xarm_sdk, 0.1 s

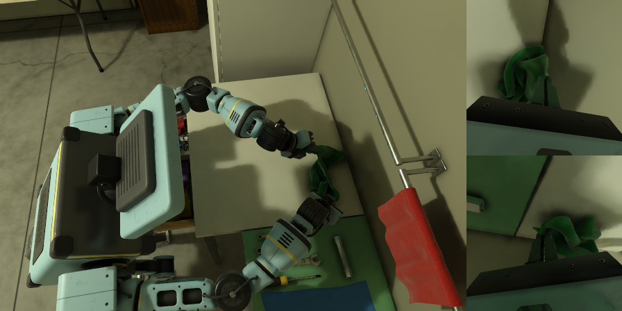R 797 -72 168, 55 28 -78, -58 80 -12, 4. L 778 100 252, 82 -6 -57, 57 -4 82, 3. Base. Camera 425 -345 1212, 6 44 -90, 99 -16 -1
right.set_servo_cartesian([796.8, -72.1, 167.8, -171.0, 37.5, -138.5])
right.set_gripper_position(34)
left.set_servo_cartesian([777.8, 99.9, 252.4, 125.1, 0.0, 85.8])
left.set_gripper_position(22)
base.move(0.0, 0.0, 0.0)

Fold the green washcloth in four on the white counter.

right.set_servo_cartesian([794.7, -71.2, 182.5, -167.4, 37.5, -133.3])
right.set_gripper_position(44)
left.set_servo_cartesian([775.9, 101.8, 261.0, 125.0, 0.1, 85.8])
left.set_gripper_position(4)
